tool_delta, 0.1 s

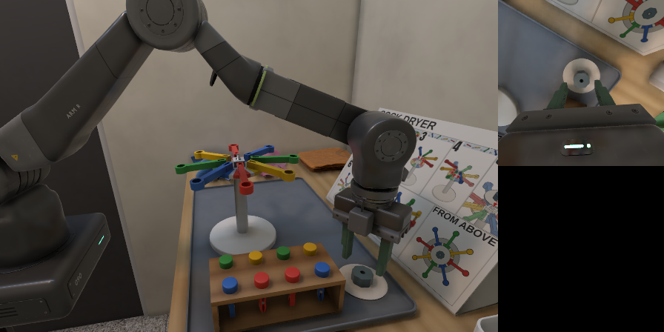R 194 339 390, 0 100 0, 69 0 -73, 52. Base. Camera 396, -1 36 93, 100 4 0

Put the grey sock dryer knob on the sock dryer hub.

R500500518
